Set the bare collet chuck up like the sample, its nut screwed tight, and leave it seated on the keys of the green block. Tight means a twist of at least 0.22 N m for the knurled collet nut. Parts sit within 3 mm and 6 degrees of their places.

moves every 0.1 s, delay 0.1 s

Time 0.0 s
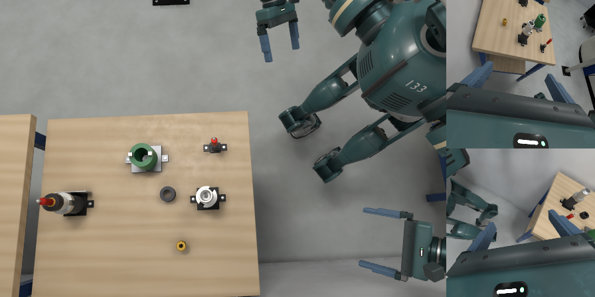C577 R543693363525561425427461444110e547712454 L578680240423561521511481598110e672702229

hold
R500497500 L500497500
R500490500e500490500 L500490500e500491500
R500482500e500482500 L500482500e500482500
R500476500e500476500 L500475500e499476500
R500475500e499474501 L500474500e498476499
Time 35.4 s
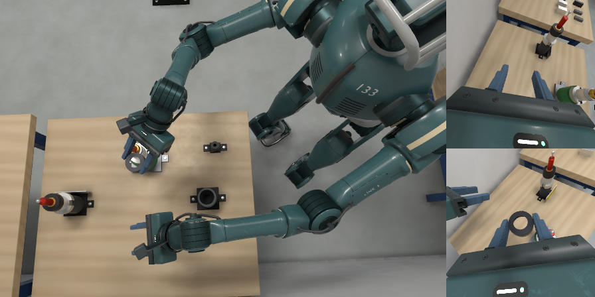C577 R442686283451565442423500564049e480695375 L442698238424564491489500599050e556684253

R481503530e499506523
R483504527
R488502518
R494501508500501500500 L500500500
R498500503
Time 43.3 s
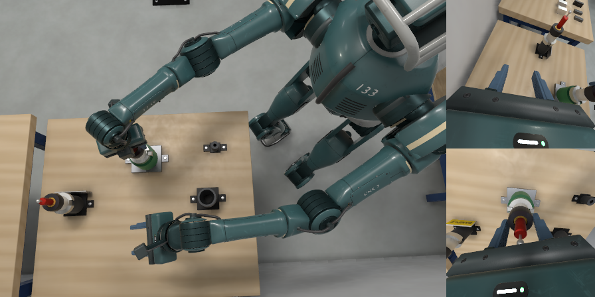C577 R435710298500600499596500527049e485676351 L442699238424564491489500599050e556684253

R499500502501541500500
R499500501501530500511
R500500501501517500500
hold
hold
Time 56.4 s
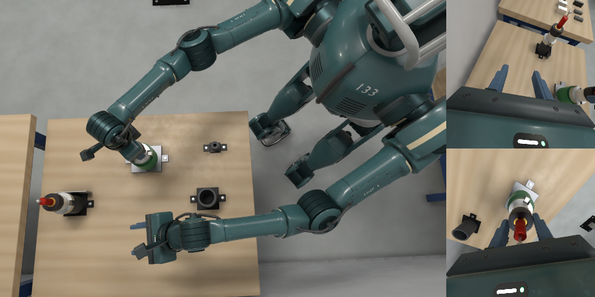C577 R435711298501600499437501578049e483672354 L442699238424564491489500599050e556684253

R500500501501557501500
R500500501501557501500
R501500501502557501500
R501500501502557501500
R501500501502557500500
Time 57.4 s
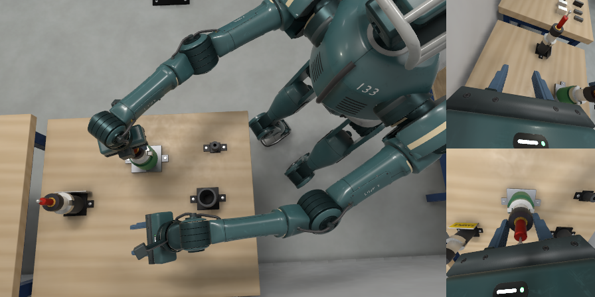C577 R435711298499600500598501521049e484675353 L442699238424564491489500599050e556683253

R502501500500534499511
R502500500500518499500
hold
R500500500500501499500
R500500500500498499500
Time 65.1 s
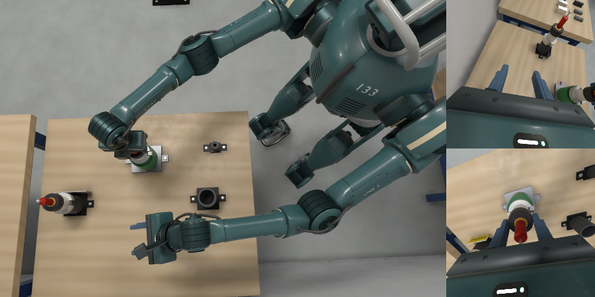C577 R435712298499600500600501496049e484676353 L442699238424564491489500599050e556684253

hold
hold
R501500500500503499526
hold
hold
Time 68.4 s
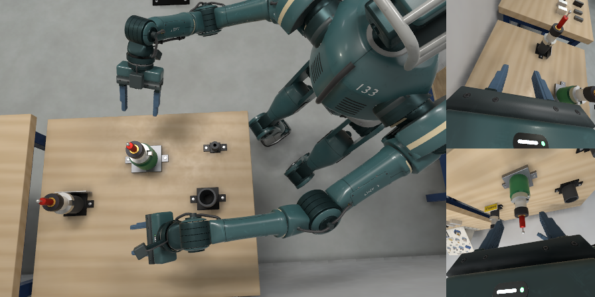C577 R441697322483571431598509485075e487709402 L442699238424564491489500599050e556684253

done
